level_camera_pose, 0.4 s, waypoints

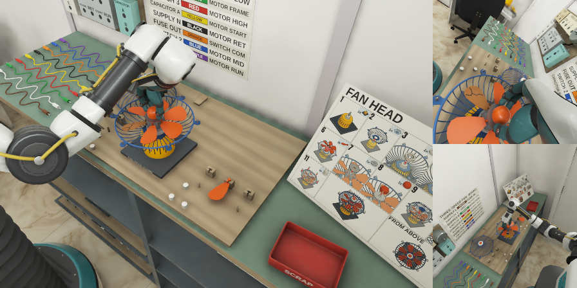R -157 567 660, 0 100 0, -65 0 76, 33, tips 14 23 124, 24 70 125, 6 71 125, -9 41 58, -22 40 52. Base. Camera 731, 1 72 69, 100 -1 0
R461642415500600500435500576033t500500500i500500500m500500500r500500500l500500500 B500500500

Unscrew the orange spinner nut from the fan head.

R461642414500600499505501600038t500497500i500503500m500503500r500499503l501500503
